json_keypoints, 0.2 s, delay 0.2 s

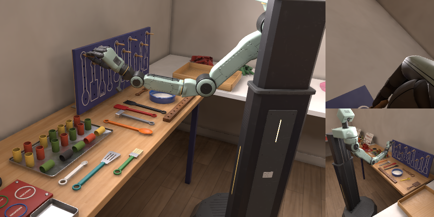R 223 832 332, 48 88 5, -46 20 86, 0, tips 20 45 148, 23 67 150, 8 54 76, -14 52 67. Base. Camera -1281 648 744, 90 -11 -42, -10 -99 5
{"arm": {"points": [166.2, 726.3, 325.9, 228.0, 829.6, 323.5, 218.7, 833.7, 340.7], "thumb": [20.3, 44.7, 148.1], "index": [22.7, 66.9, 150.4], "middle": [8.1, 54.2, 76.1], "ring": [-13.5, 51.7, 67.5]}, "base": [0.0, 0.0, 0.000]}

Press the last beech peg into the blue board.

{"arm": {"points": [168.2, 730.4, 325.3, 230.0, 833.7, 322.7, 220.7, 837.8, 340.0], "thumb": [22.5, 56.7, 144.1], "index": [24.7, 51.7, 144.7], "middle": [8.1, 53.3, 76.7], "ring": [-13.5, 50.8, 68.0]}, "base": [0.1, 0.0, 0.000]}
